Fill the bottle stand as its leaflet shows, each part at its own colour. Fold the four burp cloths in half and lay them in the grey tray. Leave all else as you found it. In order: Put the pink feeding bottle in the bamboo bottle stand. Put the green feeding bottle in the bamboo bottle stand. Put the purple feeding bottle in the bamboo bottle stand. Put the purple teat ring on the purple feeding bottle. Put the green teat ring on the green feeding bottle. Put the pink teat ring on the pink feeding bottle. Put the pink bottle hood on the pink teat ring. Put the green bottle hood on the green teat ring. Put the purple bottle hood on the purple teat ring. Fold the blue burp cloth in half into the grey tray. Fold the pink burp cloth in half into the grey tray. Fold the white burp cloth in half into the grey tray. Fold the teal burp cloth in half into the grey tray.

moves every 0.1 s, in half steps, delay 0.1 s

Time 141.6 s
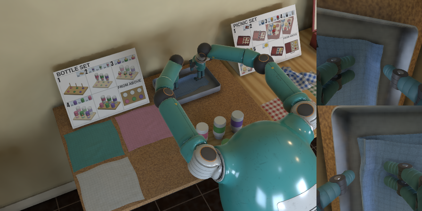C547 R531840627482593533545538419041t500470646i512528646m488528646e605780570 L494839606482593533455463581039t500529646i512472647m488472647e492775514

R507450470495500498500 L504450473496500497500
R506458450491502496500 L499458455490502494500
R505476432485504492500e507484501 L495472437483504493500e466464468
R505482423481506489500e500474496 L492482428480506492500
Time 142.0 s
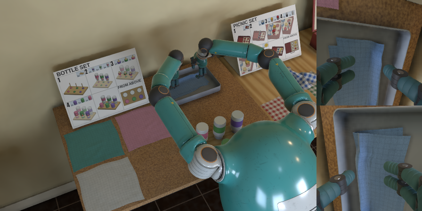C547 R532830618484595528545532417041t500471646i512528646m488528646e609773571 L495830598484595528455468583039t500529646i512472647m488472647e487767510

R505486419481506489500 L491486426479508490500
R504486419481506489500 L490488424479508490500
R504486421479508490500 L492486423479506490500
R505488423479506490500 L492488428481506489500
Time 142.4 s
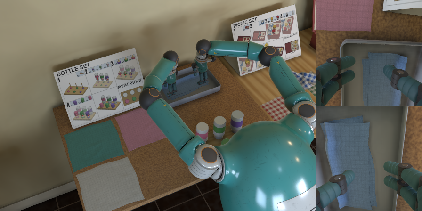C547 R533827600492599515543517411041t500471646i512528646m488528646e609769570 L493827581492599515458483589039t500529646i512472647m488472647e478762502

R504488428482506491500 L493488434482506491500
R503490436485504492500 L493490443483504493500
R503490445487504493500 L495492451486504494500
R503492453488504495500 L496494457488504495500
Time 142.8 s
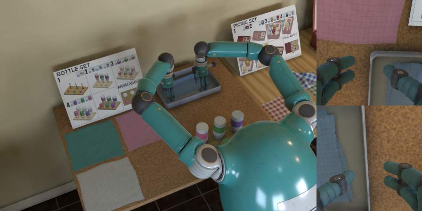C547 R535824585499600502539503408041t500471646i512528646m488528646e609767569 L492824567498600502461497592039t500529646i512472647m488472647e472760495

R501494463491502496500 L496494466490502494500
R501498479494502496500 L498496483
L499500494497500499500
hold
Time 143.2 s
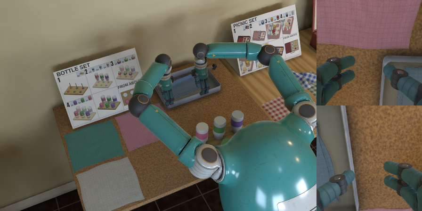C547 R535823578501600497537497407041t500471646i512528646m488528646e608766569 L491823561502600497462503592039t500529646i512472647m488472647e469759491

hold
hold
B500503500
B500507500
B500512500
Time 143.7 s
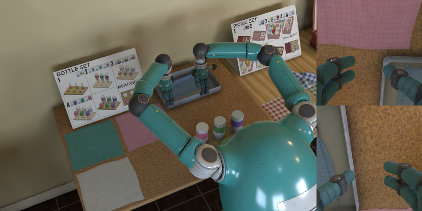C547 R535823578501600497537496407041t500471646i512528646m488528646e607766568 L491823561501600497462504592039t500529646i512472647m488472647e469759491

B500517500
B500522500
B500526500
B500529500
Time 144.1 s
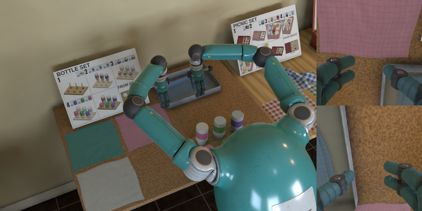C547 R528823575501600497537496407041t500471646i512528646m488528646e601766565 L485823558501600497462504592039t500529646i512472647m488472647e462759488

B500532500
B500534500
B500535500
B500536500
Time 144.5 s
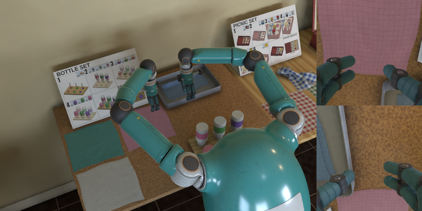C547 R516823569501600497537496407041t500471646i512528646m488528646e589766559 L472823551501600497462504592039t500529646i512472647m488472647e450759482

B500537500
B500536500
B500534500
B500532500
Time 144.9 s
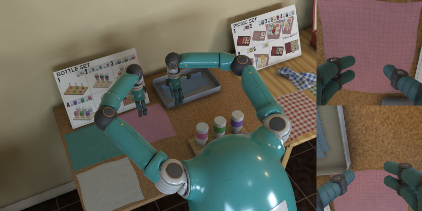C547 R501823562502600497537496407041t500471646i512528646m488528646e574766552 L458823544501600497462504592039t500529646i512472647m488472647e436759475

B500530500
B500527500
B500523500
B500519500
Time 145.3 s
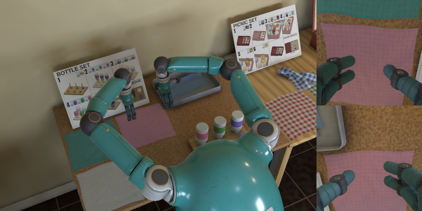C547 R489823556502600497537496407041t500471646i512528646m488528646e562766546 L446823538501600497462504592039t500529646i512472647m488472647e424759469

B500514500
B500509500
hold
hold
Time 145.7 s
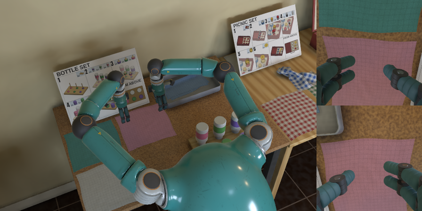C547 R483823553502600497537496407041t500471646i512528646m488528646e556766544 L440823535502600497462504592039t500529646i512472647m488472647e418759466

hold
hold
hold
R500520500 L502520499
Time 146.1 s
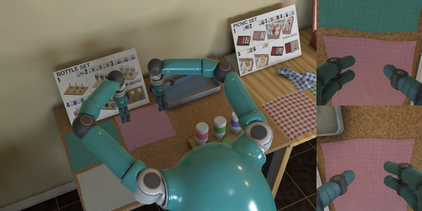C547 R484823553501600497537496407041t500471646i512528646m488528646e556766544 L440823536501600497462504592039t500529646i512472647m488472647e418759466

R503540501 L505540502
R503554501500498500500 L508554503
R504558503 L507558501500498500500
R503558501 L504558500
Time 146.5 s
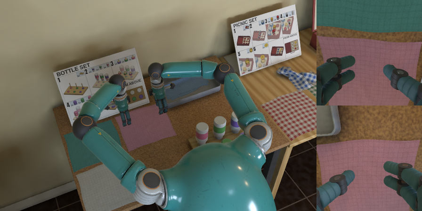C547 R484831553502600497538496407041t500471646i512528646m488528646e557770544 L441831536501600497462504592039t500529646i512472647m488472647e417763468

R502552499 L503552501
R500544500 L503544501
R500538500 L500538500
R500530500 L500532500
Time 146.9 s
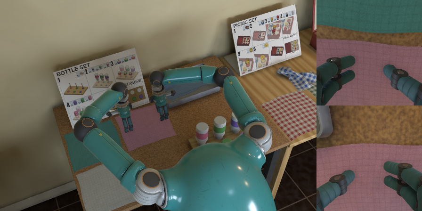C547 R484842553502600497538496408041t500471646i512528646m488528646e557776546 L442842536501600497461504592039t500529646i512472647m488472647e417768469

R500526500 L500526500
R500518500 L500518500
R500512500 L500512500
R500506500
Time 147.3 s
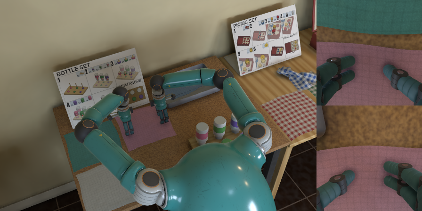C547 R484848553502600497538496408041t500471646i512528646m488528646e557779546 L442848536501600497461504592039t500529646i512472647m488472647e417771470

Lt500501500
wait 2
R500504500t500505500i500495500m500495500 L499506498t500495500i500505500m500506500
hold
R500506500t500505500m500495500 Li500505500m500506500
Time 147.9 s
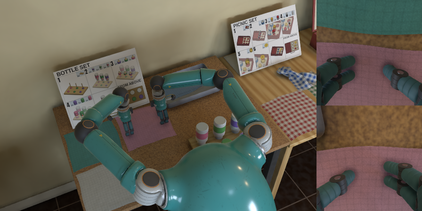C547 R484848554501600497538497408039t500471646i512527646m488528647e557779546 L442848536501600497461503592038t500528645i512473647m488473647e417771470

Rt500501499i500496500m500495500 L501508497t500501500i500505500m500506500
R501508497i500496500m500495500 L501510497t500501500i500505500m500506500
Ri500496500m500495500 Li500505500m500506500
R501508497t500499500i500496500m500495500 Li500505500m500506500
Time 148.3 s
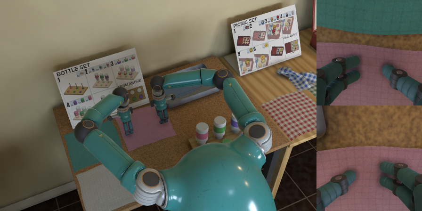C547 R484848554501600498538497408032t500472645i512522646m488521647e557779546 L442848536501600498461502592030t500527645i512479647m488480647e417771470

Ri500496500m500495500 Li500506499m500506499
Ri500496500m500495500 Li500506500m500507499
Rt500499500i500496500m500495500 Li500505500m500507499
R500508500497498499500i500496500m500495500 Li500505500m500506500
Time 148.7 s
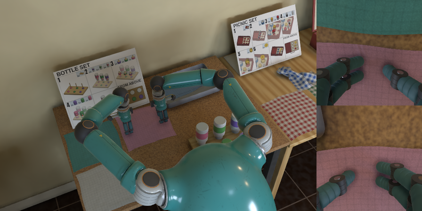C547 R484848554501600498538498408028t500471645i512517646m488516647e557779546 L442848536501600498461502592025t500528645i512485646m488486647e417771470

Ri500496500m500495500 Li500506500m500505500
Rt500499501i500496501m500494500 Lm500505500
Ri500496500m500499499 Li500502499m500505500
Ri500495500m500499499 Lm500505500
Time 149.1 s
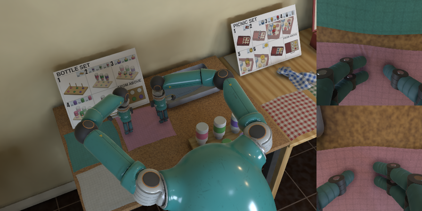C547 R484848553501600497539497408026t500470645i512513647m488514647e557779546 L442848536501600498461503592021t500529646i512488648m488493647e417771470

Ri500494499 Lm500505500
R500508500i500495500 Lt500493499i500506498m500505498
Ri500495500 Lt500480493i500515493m500514492
Ri500495500 Lt500468486i500523488m500521486
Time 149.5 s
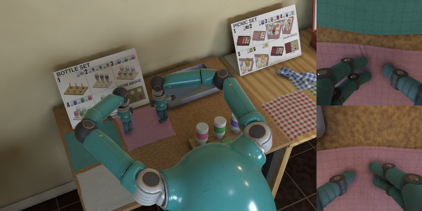C547 R484848554501600497539497408022t500471645i512507646m488513646e557779546 L442848536501600498461502592017t500528645i512491646m488497647e417771470

Ri500495500 Lt500470486i500521489m500520488
Rt500506499i500495498m500495499 Li500514493m500516491
Rt500519494i500487492m500486494 Lt500506506i500492507m500493506
Rt500531487i500479487m500477489 Li500493507
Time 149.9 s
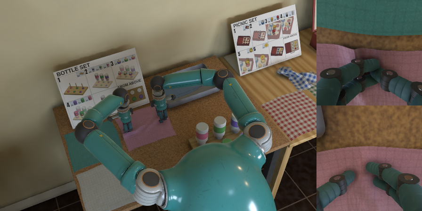C547 R484848554501600497539497408019t500471645i512503647m488512646e557779546 L442849536501600497461503592000t500510640i512505640m488507641e417772470

Rt500531486i500480488m500478489 Lt500505505i500495505
Rt500520491i500484492m500485493 Lt500501502i500499502
Lt500499502
Rt500517491m500488494
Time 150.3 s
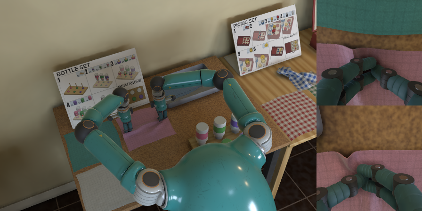C547 R484849553501600497539496408000t500490640i512491641m488495640e557779546 L442849536501600497461503592000t500511644i512501645m488502645e417771470

Rt500518490m500487494 Lt500498501i500499501
Rt500519490i500486491m500487493 Lt500497501
Lt500497501
Rm500487492 Lt500496500
Rt500520489 Lt500495500
Lt500496498i500503498m500503498
Lt500484491i500513493m500513493
Ri500485490 Lt500475485i500520489m500519489
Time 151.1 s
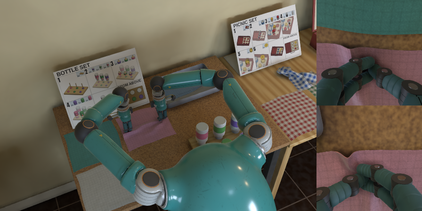C547 R484849553501600497539496408000t500491641i512491642m488494641e557779546 L442848537501600498461503592000t500507646i512499647m488500647e417771470

R500496500t500514493i500493495m500494496 L502504495t500483489i500511493m500511493
R500490500t500496500i500516503m500515503 L500496496t500505498i500488500m500488500
R498484501t500478504i500537505m500535505 L499486498t500526502i500473502m500472502
R498480501503500501500t500473505i500541505 L501478502t500527503i500468502m500466502
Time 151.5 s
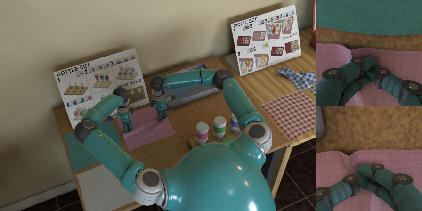C547 R484848553501600497539496408000t500491641i512494642m488497642e557779546 L442848536501600497461503592000t500505643i512501645m488500645e417771470

R499478503i500531502m500528502 L499478503503500501500t500525502i500472502m500473501
R499480503503500501500 L499482503505500502500m500485500
R499484503504500503500t500496500m500508500 L499484503
R498488501i500502500 L499486503503500501500
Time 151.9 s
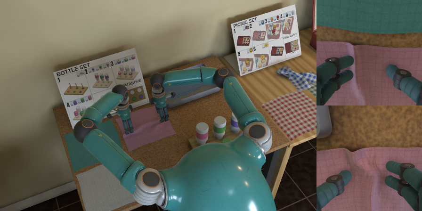C547 R484844554501600498539498408050t500465646i512533647m488532646e557776546 L442844536501600499461501592049t500534646i512468647m488468647e416769469

R499492503
L498498501
hold
hold
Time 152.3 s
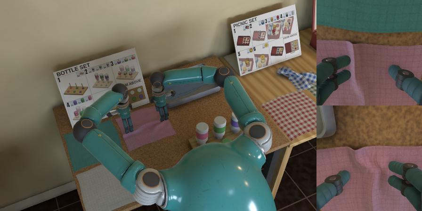C547 R484842554500600500539500408054t500464646i512535647m488535646e557775546 L441842537500600500461500592053t500536645i512466647m488466647e416768468

hold
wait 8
R499506498 L502508499e503496501
R501514497 L502514499
R502518499 L502516499
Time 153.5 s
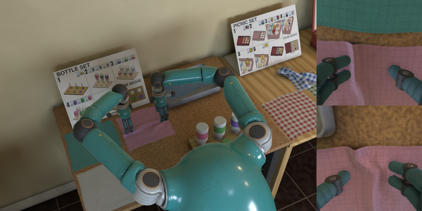C547 R484843554500600499539500408054t500464646i512535647m488535646e557776546 L442843537500600500461500592053t500536645i512466647m488466647e417768469

R500518500 L500516500
R500518500 L499520498
R502516499 L499518498
R502514499 L501514497
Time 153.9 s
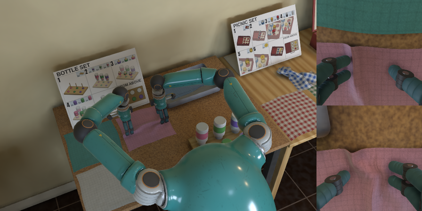C547 R484847554500600500539500408054t500464646i512535647m488535646e557778546 L442847536500600500461500592053t500536645i512466647m488466647e416769469

R499512498 L500512500
R499510498 L500510500
R500508500 L500510500
hold
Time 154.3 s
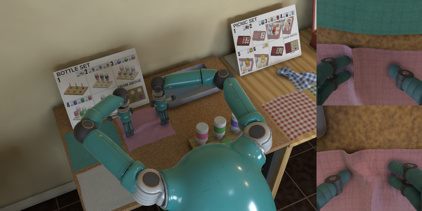C547 R484849554500600500539500408054t500464646i512535646m488535646e557779546 L442848536500600500461500592053t500536645i512466647m488466647e416770469

Li500499500m500499500
hold
hold
R500508500t500505500i500495500m500495500 Lt500495500i500505500m500505500
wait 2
Rt500505500i500495500m500495500 Lt500495500m500505500
Rt500505500m500495500 Lt500495500i500505500
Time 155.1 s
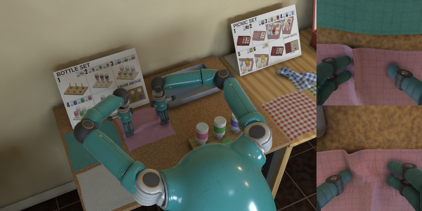C547 R484849554500600500539500408050t500465646i512534647m488532646e557779546 L442848536500600500462500592051t500535646i512466646m488466647e416770469

Rt500505500i500495500m500495500 Lt500499500i500500501m500501500
Rt500501500m500495500 Lt500486497i500510498m500510498
Rm500495500 Lt500474492i500520495m500520495
Ri500499500m500495500 Lt500465486i500528492m500528492
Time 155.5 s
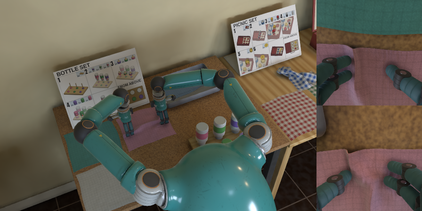C547 R484848554500600500539500408047t500466646i512533647m488528647e557779546 L442848536500600500461500592042t500528645i512468646m488471646e416770469

Rm500495500 Lt500473488i500528492m500524493
Rm500495500 Lt500483492i500520494m500518494
R501510502t500506499i500495499m500495499 Lt500488497i500516496m500515496
Rt500520495i500485497m500485496 Lt500488496i500516495
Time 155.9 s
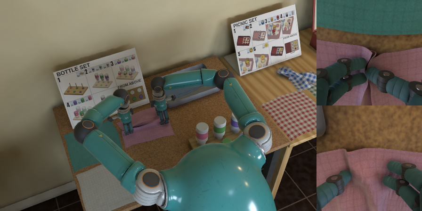C547 R484848553500600499539500408047t500466646i512533647m488527647e557779546 L442849536500600500461500592000t500504636i512489642m488490642e416771469

Rt500532488i500476493m500476491 Lt500486494i500517494m500516494
R501508502502500499500t500533486i500475492m500472490 Lt500484492i500519492m500517493
R499504503t500523489i500479493m500478492 Lm500517492
Rt500513495i500486496m500485495 Lt500483490i500520491m500517492
